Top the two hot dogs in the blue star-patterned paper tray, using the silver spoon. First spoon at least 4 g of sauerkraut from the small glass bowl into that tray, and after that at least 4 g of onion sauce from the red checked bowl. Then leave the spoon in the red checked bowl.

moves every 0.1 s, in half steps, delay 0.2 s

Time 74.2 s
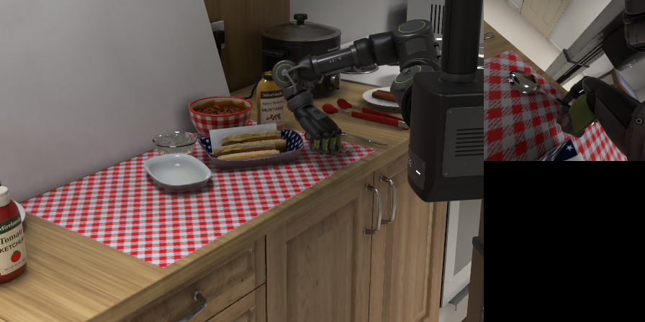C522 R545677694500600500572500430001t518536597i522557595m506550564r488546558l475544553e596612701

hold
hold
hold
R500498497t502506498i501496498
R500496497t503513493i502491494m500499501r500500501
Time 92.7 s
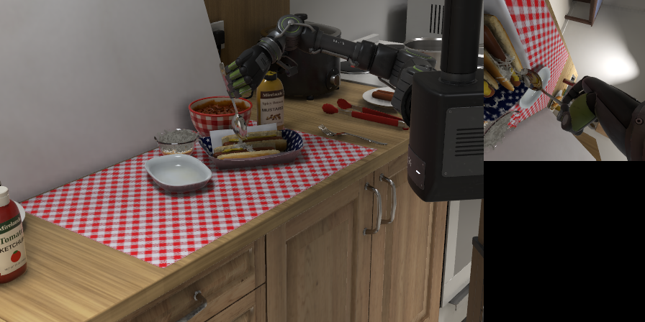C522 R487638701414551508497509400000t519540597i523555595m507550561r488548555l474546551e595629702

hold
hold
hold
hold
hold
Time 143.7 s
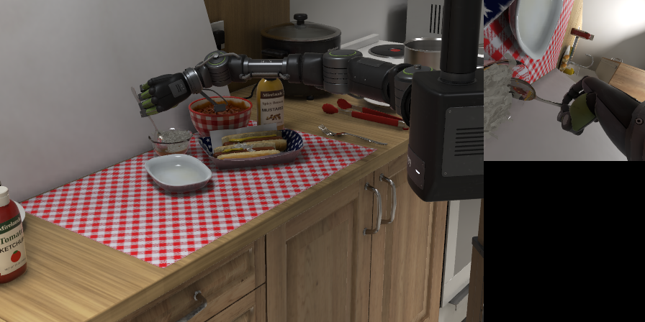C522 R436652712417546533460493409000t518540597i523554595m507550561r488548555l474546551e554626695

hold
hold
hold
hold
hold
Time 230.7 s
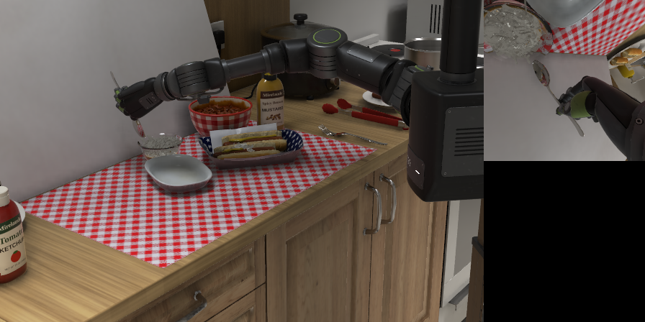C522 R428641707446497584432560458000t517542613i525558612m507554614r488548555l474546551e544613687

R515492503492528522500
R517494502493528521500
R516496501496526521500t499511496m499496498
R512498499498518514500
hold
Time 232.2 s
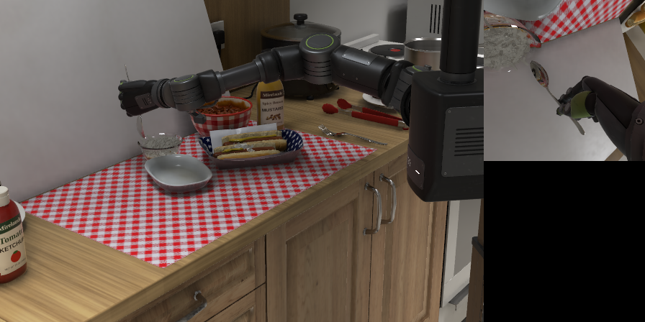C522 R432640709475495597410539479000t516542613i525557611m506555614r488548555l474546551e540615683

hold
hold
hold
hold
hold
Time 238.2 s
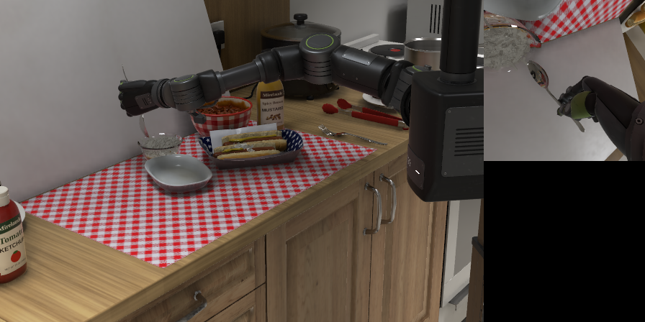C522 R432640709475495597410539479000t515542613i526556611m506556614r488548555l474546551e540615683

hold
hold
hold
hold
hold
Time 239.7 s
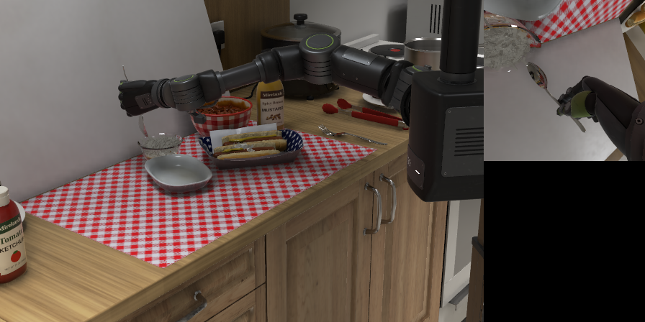C522 R432640709475495597410539479000t515542614i526556611m506556614r488548555l474546551e540615683

R501510502484518502500
R500516500484518505500
R503520500489512509500
R504520499493506508500e493518498
R506520501496502508500e499526506
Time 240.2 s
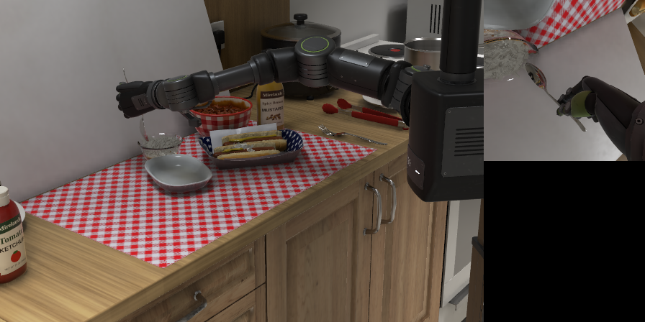C522 R432643709485503599408535485000t515541614i526556611m506556614r488548555l474546551e537615680

R504518499e502522506
R503518498500500500500e498518501
R500516497502500496500
R500514497504500495500
R502508499502500496500
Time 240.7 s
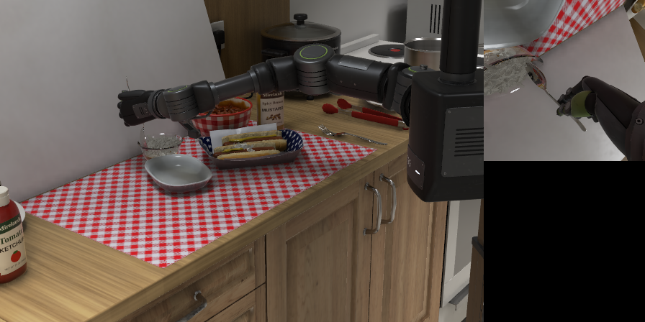C522 R433649710487505599406532486000t515541614i526556611m506556614r488548555l474546551e537620680

hold
hold
R503498498
hold
R500500497500500497500t502517493i498495498m500493497
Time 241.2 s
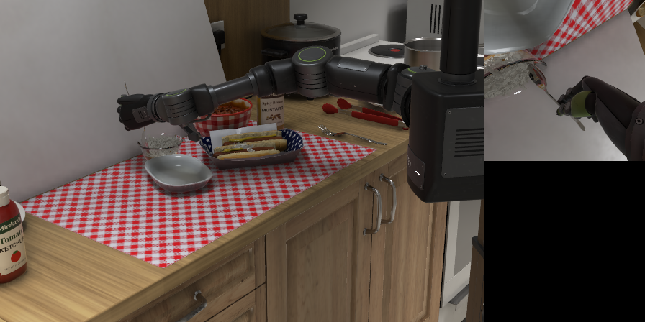C522 R433650710487504599407534486000t515541614i526555611m506556614r488548555l474546551e536621680

R498508497501498489500t504526488i498491496m500489495
R495514494504498479500t504528486i497489495m499487493
R495516494506498472500i498488495
R494514495507498469500t505527487
R494514495507498469500
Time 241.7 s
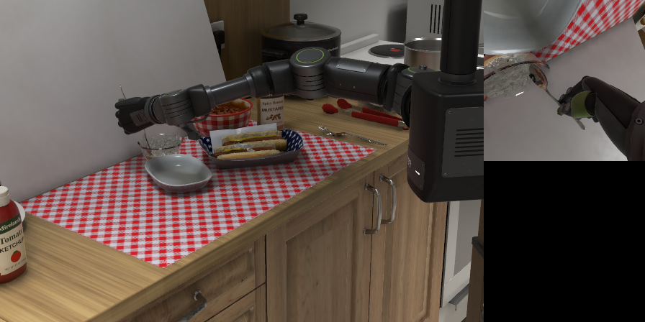C522 R432653709487503599411543486000t514543613i524556611m509556614r488548555l474546551e535621678

R496512495508498471500
R499510493508498471500
R501510494506498472500t507528487i494491496m497485493
R501510494506500472500
R499510496506500472500
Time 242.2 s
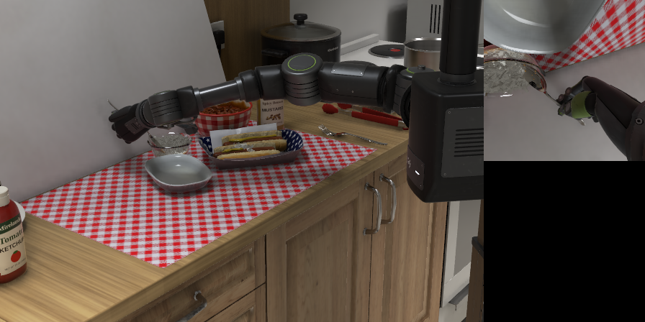C522 R430657708485501599426566489000t514543613i528553610m508557614r488548555l474546551e530623670

R495510494505498471500t509528487m498485492
R499510493506496475500e477532412
R503506488506490475500e491514459
R505502486508486474500e499498498
R501502484509480473500e500494513
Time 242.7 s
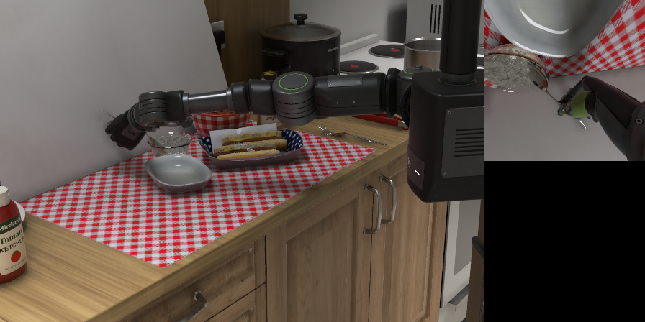C522 R429660707484499599444583491000t514542613i522555611m506556614r488548555l474546551e524628653

R498502478509478473500e506484528
R502502473509474473500e514474555
R509500475510472474500e520472568
R512498476510470477500
R512498473511470479500
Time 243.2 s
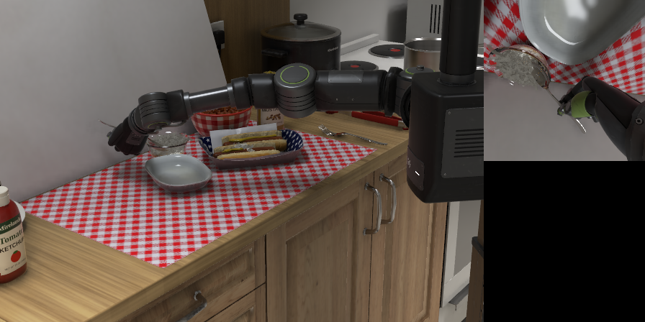C522 R428661702464498593468594490000t515542613i522556611m505555614r488548555l474546551e525625658

R515498471512470480500
R516498472514470482500t506528487m500488494
R518498474517472482500
R517496477518474481500
R516496478521476478500
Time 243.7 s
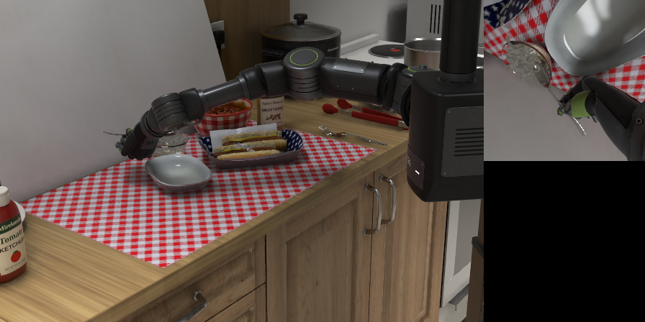C522 R431661695440497580488599495000t515543613i522556611m506555614r488548555l474546551e531620672

R515494481524476479500
R515492483527478479500
R515490486527482479500
R513488490528484481500
R511486491528486484500
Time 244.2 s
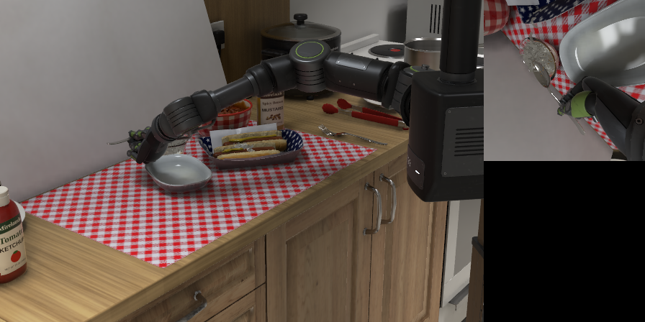C522 R434660690424495565506599514000t515543613i522556611m506555614r488548555l474546551e534617677

R508492494517492489500
R503494498
R502498499
hold
hold
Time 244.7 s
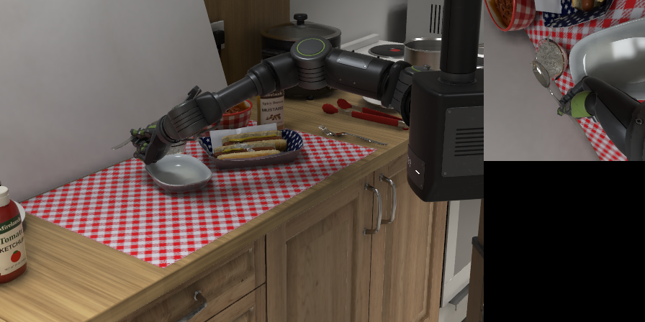C522 R435659689418494557514594530000t515543613i522556611m506555614r488548555l474546551e535615677

hold
hold
Rt505527487m499487493
hold
hold
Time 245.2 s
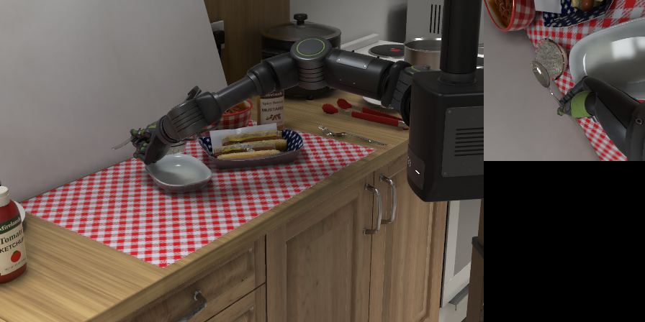C522 R435659689418494557514595530000t515543613i522556611m506555614r488548555l474546551e535615677

hold
hold
hold
hold
hold
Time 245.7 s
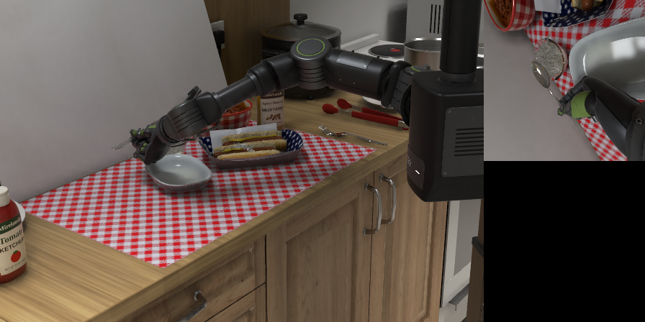C522 R435659689418494557514595530000t514543613i522556611m506555614r488548555l474546551e535615677

hold
hold
hold
hold
hold
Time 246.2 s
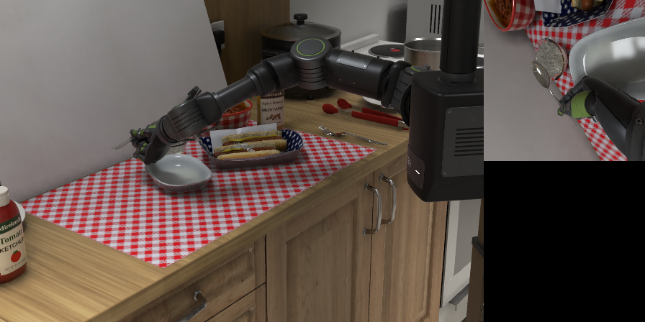C522 R435659689418494557514595529000t514543613i522556611m506555614r488548555l474546551e535615677

hold
hold
hold
hold
hold
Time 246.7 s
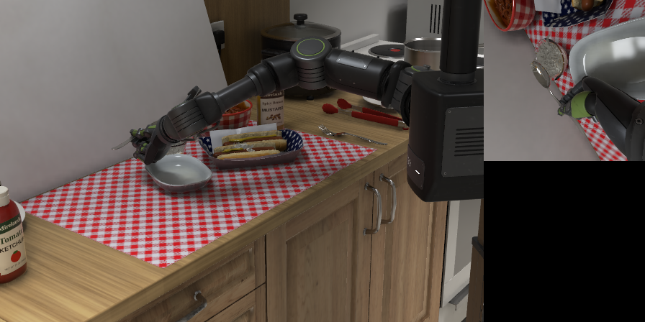C522 R435659689418494557514595529000t514543613i522556611m506555614r488548555l474546551e535615677

hold
hold
hold
hold
hold
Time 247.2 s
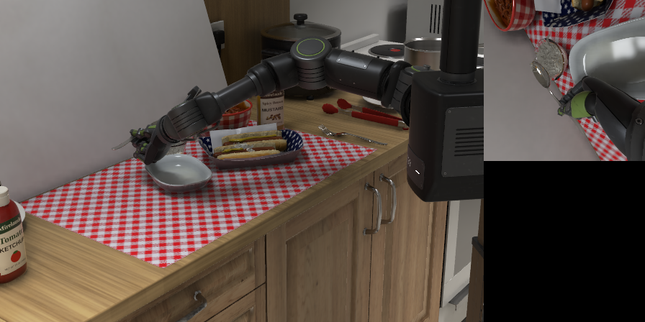C522 R435659689418494557514595529000t514543613i522556611m506555614r488548555l474546551e535615677

hold
hold
hold
hold
hold
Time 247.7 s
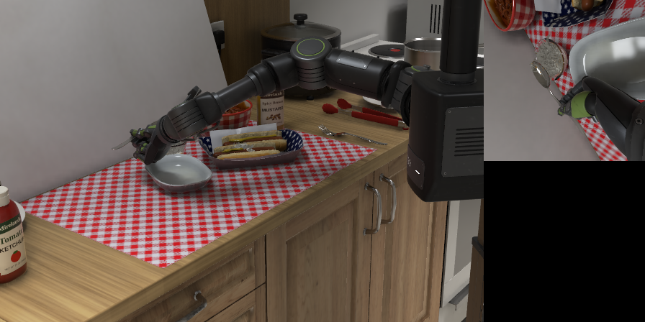C522 R435659689418494557514595529000t514543613i522556611m506555614r488548555l474546551e535615677

Rt504527488m500487492
hold
hold
hold
hold
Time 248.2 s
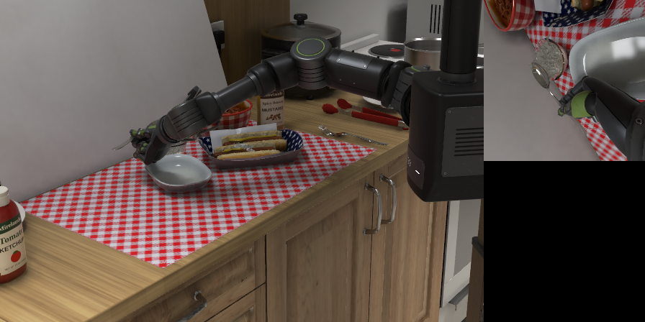C522 R435659689418494557514595529000t513543613i522556611m505555614r488548555l474546551e535615677

hold
hold
hold
hold
hold
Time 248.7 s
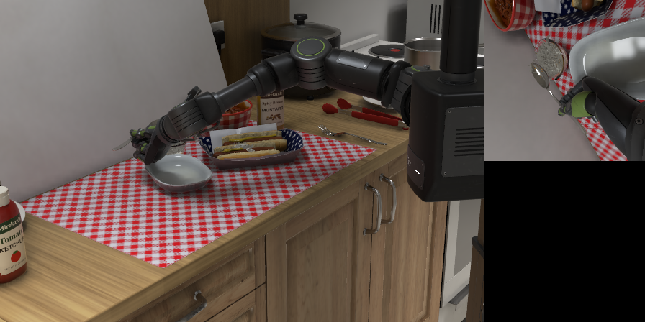C522 R435659689418494557514595529000t513543613i522556611m505555614r488548555l474546551e535615677

hold
hold
hold
hold
hold
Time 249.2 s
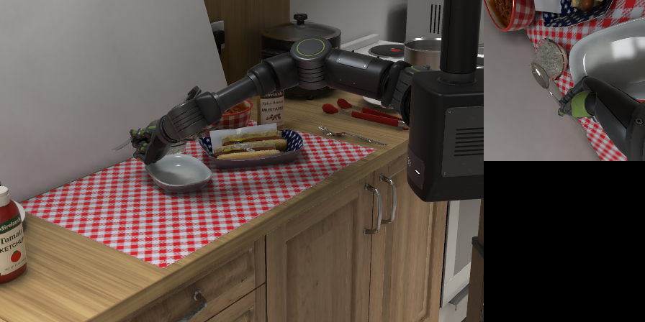C522 R435659689418494557514595529000t513543613i522556611m505555614r488548555l474546551e535615677

hold
hold
hold
hold
hold
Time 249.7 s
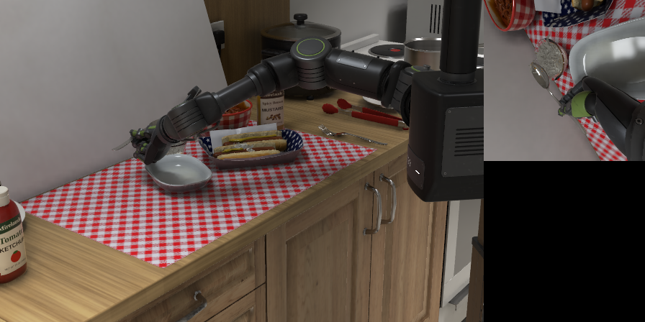C522 R435659689418494557514595529000t513543613i522556611m505555614r488548555l474546551e535615677

hold
hold
hold
hold
hold
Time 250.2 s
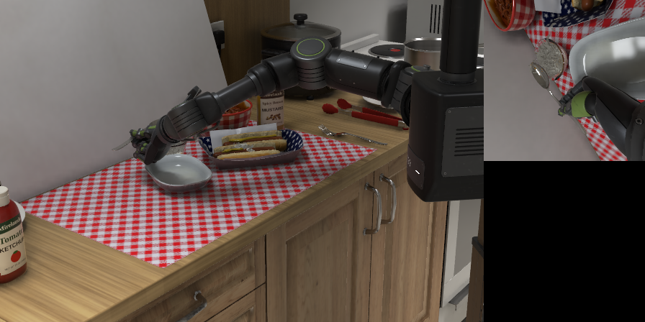C522 R435659689418494557514595529000t513543613i522556611m505555614r488548555l474546551e535615677

hold
hold
hold
hold
hold
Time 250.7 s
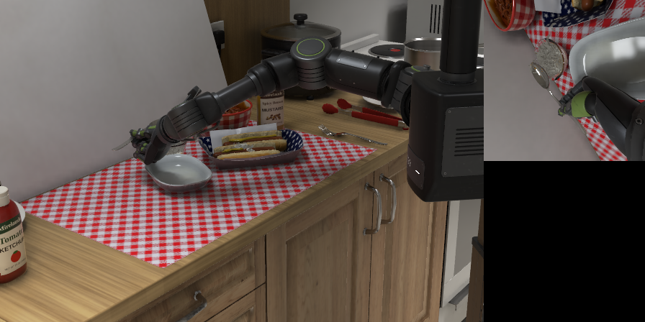C522 R435659689418494557514595529000t513543613i522556611m505555614r488548555l474546551e535615677

hold
hold
hold
hold
hold
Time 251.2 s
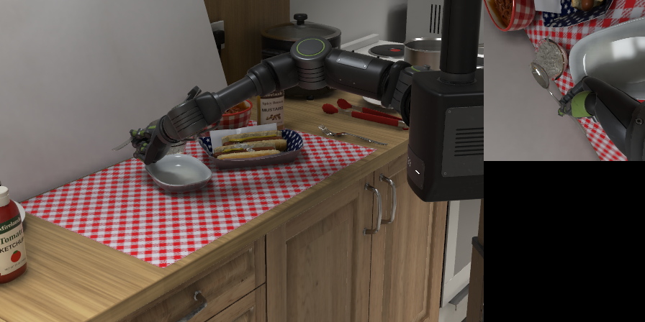C522 R435659689418494557514595529000t513543613i522556611m505555614r488548555l474546551e535615677

hold
hold
hold
Rt506527488i500487495m500488494
hold
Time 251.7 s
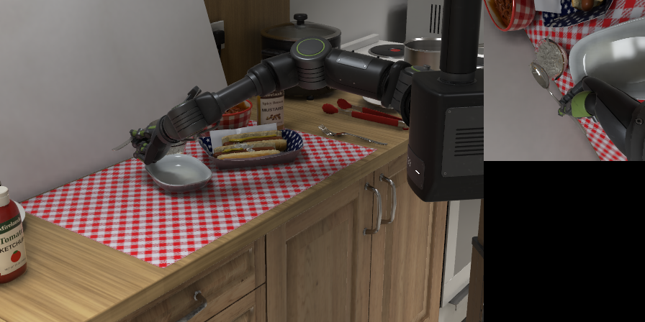C522 R435659689418494557514595529000t513543613i522556611m505555614r488548555l474546551e535615677

Ri501486494m499487493
Ri502486494m497484490
Ri501489495m496483490
Ri499495498
Rt507528487i499494498m498484491
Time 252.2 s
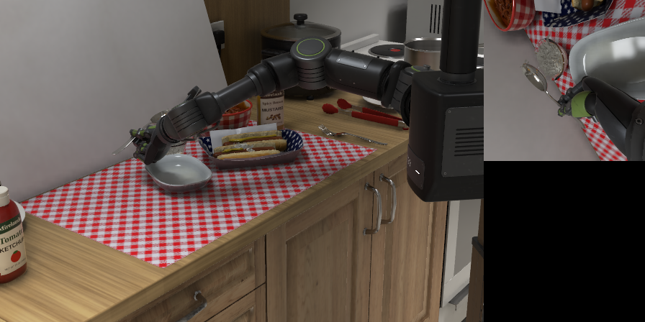C522 R435659689418494557514595529000t513542613i525553610m508555614r488548555l474546551e535615677

Ri499492497
hold
Rm499485492
Rt507526488i499490496m499486492
R503488500492500506500t506524490i499491497m499488494
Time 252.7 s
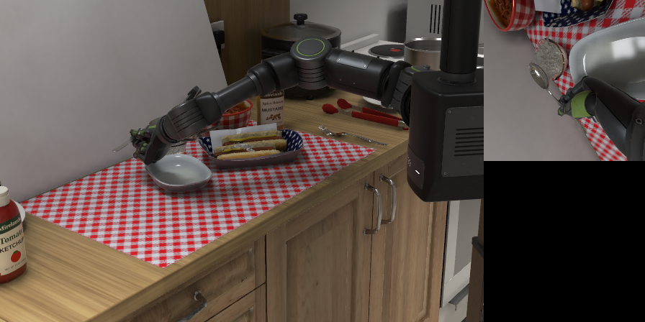C522 R435659689418494557514595529000t514543613i524556611m506555614r488548555l474546551e535615677

R501478504480498513500t506522491i499492497
R501470507472496519500t505521491i499493497m498487493
R503470510470496520500
R504470512469498519500t504520492i499493498
R504470512469498519500i499494498m497488493
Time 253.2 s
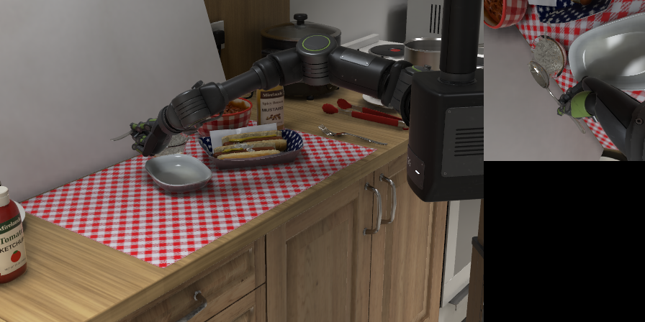C522 R435655690418494557504599516000t515542613i525556611m508555614r488548555l474546551e538615681

R503470513468498520500m498489494
R505474516468498520500
R506474518468498520500
R509474518469498519500m500492496
R510476520468500517500
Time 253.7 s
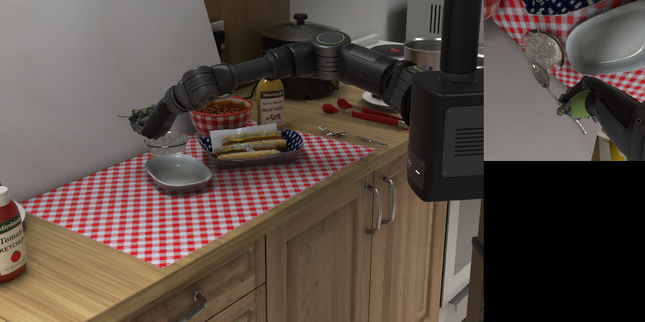C522 R436649694418497557487598487000t515542613i526557611m505555614r488548555l474546551e546614689

R509476521468500517500
R507478522468502517500
R510480523469502519500t504519493m500491496
R511480524469502519500
R513482523468502517500
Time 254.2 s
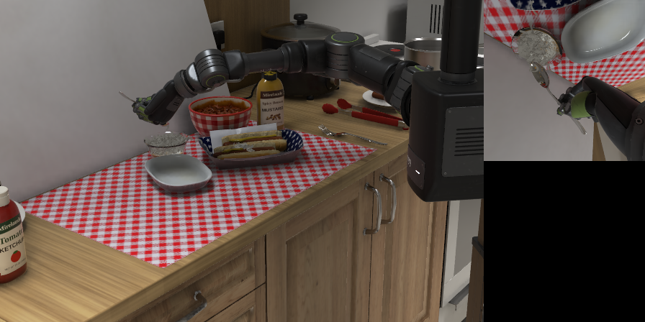C522 R438643700419500558472587460000t515542613i526557611m506555614r488548555l474546551e554616695

R511486524468504517500m499490495
R512488526468504517500
R514490527468504517500m498489494
R515492526469504519500
R516496528469504519500
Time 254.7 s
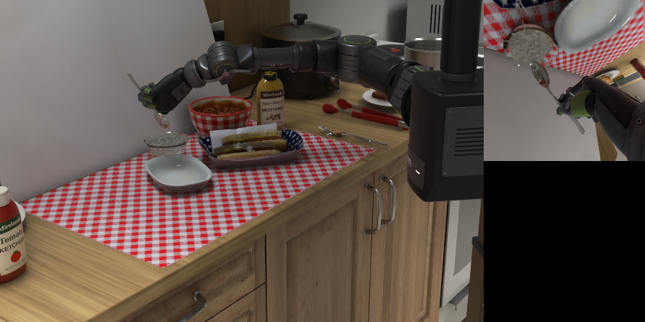C522 R440640707420504560458567439000t516542613i526557611m509555614r488548555l474546551e562619698

R516498528468504517500
R516498528468504517500
R516500528468504517500
R513502520477504513500
R506500508
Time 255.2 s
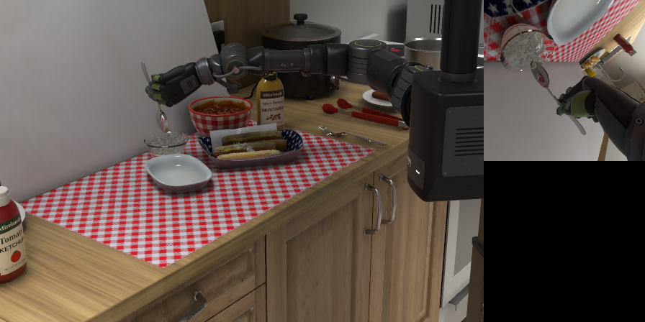C522 R444640714421509561447539425000t516542613i526557611m507555614r488548555l474546551e569622701

hold
hold
hold
hold
hold
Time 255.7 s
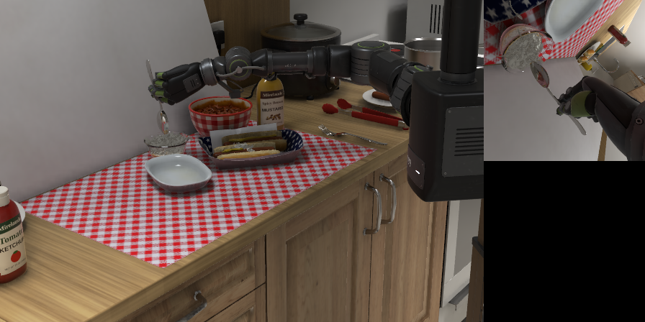C522 R445640717422511561444532423000t516542613i526557611m507555614r488548555l474546551e571623701

hold
hold
Rm498491495
hold
hold
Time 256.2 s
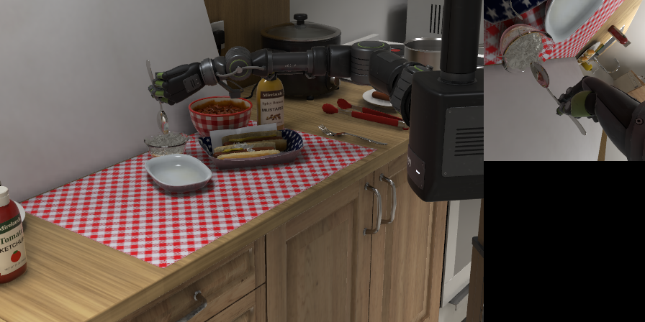C522 R445640717422511561444532423000t516542613i526557611m507554614r488548555l474546551e571623701

Rt503519492i498493497m501494497
hold
hold
hold
Rt502518493i499492497m500491496
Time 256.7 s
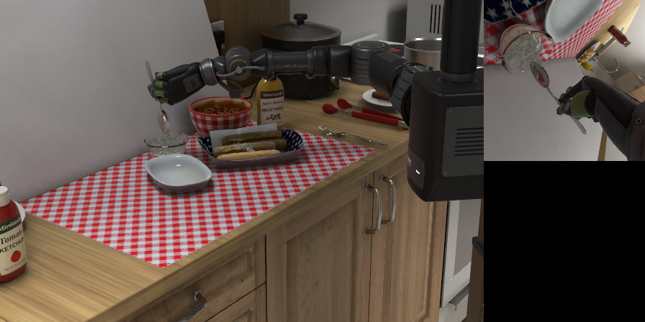C522 R445640717422511561444532423000t516543613i526557611m505555614r488548555l474546551e571623701

hold
hold
hold
Ri498494498
hold
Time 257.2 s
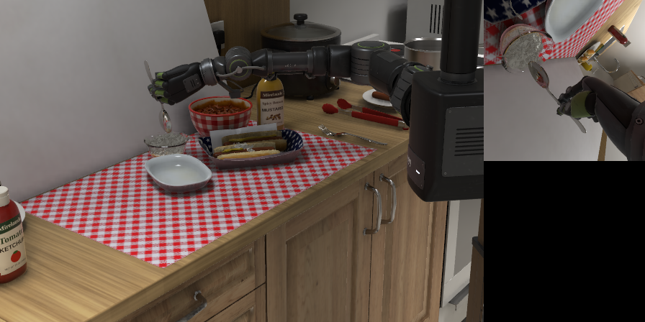C522 R445640717422511561444532423000t516542613i527556611m506555614r488548555l474546551e571623701

hold
hold
hold
hold
hold
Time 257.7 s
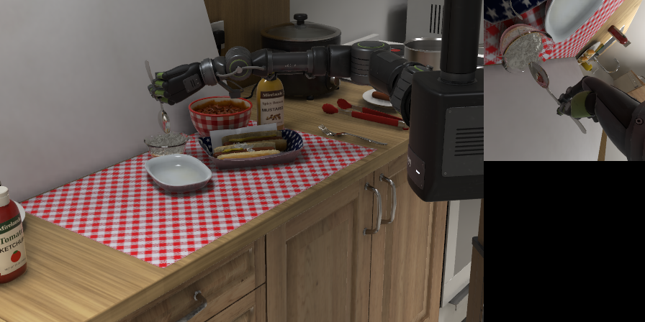C522 R445640717422511561444532423000t516542613i526557611m506555614r488548555l474546551e571623701

hold
hold
Ri498492497m500492496
hold
hold
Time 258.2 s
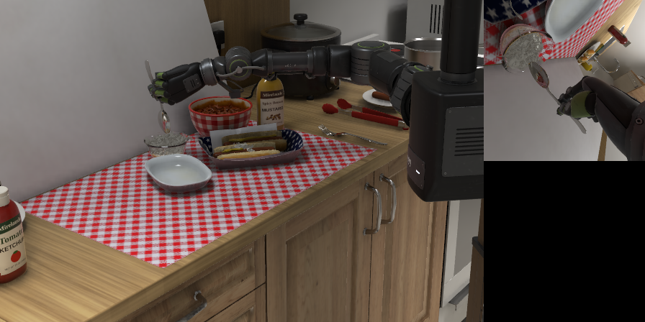C522 R445640717422511561444532423000t516542613i526557611m506555614r488548555l474546551e571623701

hold
hold
hold
hold
hold
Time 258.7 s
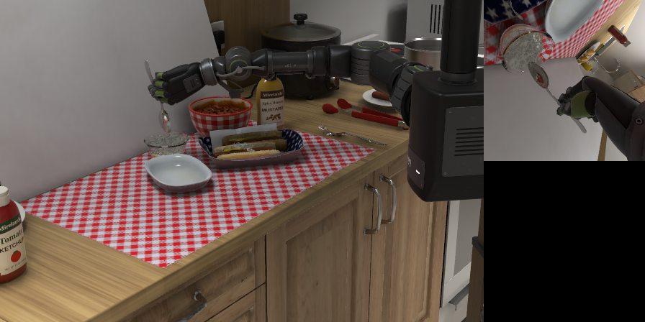C522 R445640717422511561444532423000t516542613i526556611m506555614r488548555l474546551e571623701

hold
hold
hold
hold
hold
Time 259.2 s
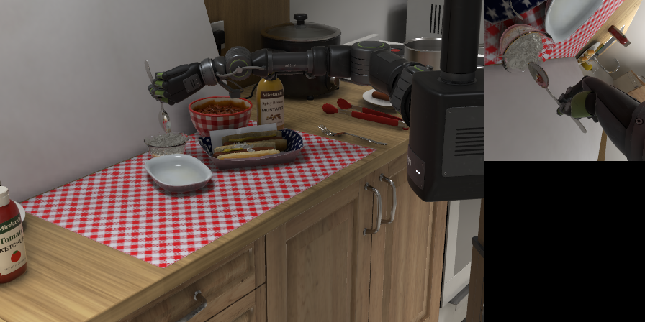C522 R445640717422511561444532423000t516542613i526556611m506555614r488548555l474546551e571623701

hold
hold
hold
hold
hold
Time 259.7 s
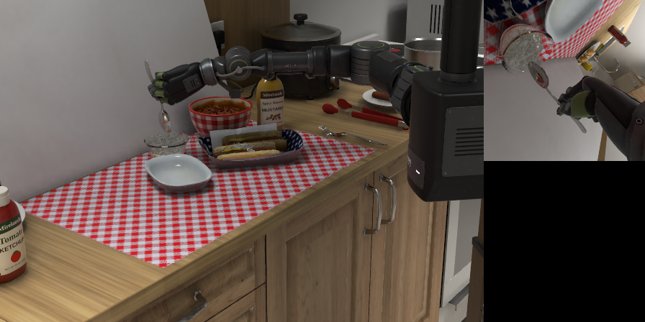C522 R445640717422511561444532423000t516542613i526556611m506555614r488548555l474546551e571623701

hold
hold
hold
R499500493499510498500t502523490i497491496m500490495
R499502488499520496500t503526488i497489496m500488494
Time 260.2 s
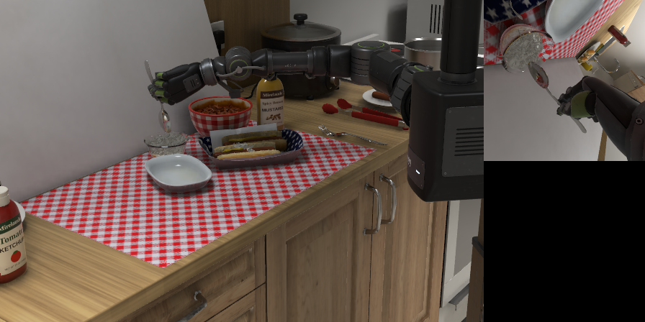C522 R445640717422511561444532423000t516542613i526556611m506555614r488548555l474546551e571623701

R496502485499526498500t503527488m499488494
R497506490499528498500t505527487i498489495
R501510494497528500500
R506514498498520504500
R510514500498510507500
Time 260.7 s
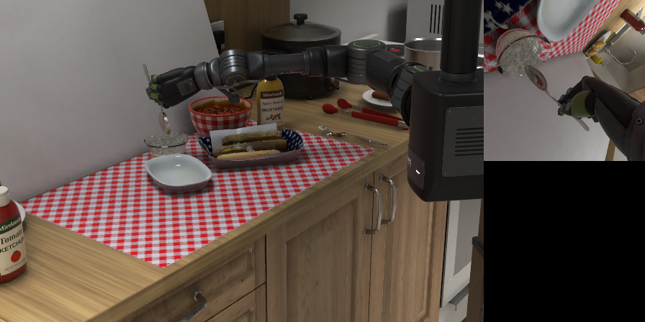C522 R445642715435513574432532434000t514543613i524556611m504555614r488548555l474546551e568622701

R510516503
R506516501500500503500
R503516498t506525488i499487495m501487493
R502516496502498499500
R500516497503500498500
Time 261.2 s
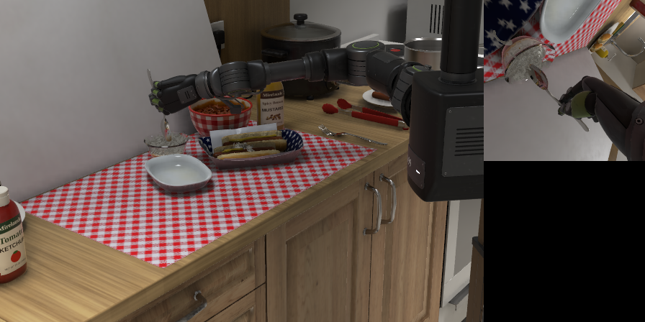C522 R446646716439512579427529439000t514543613i524556611m504556614r488548555l474546551e568622701

R500516497503500498500t505526488i496490496
R500516497504500495500
R499514496505498494500
R495514494508498491500
R493516491511498489500
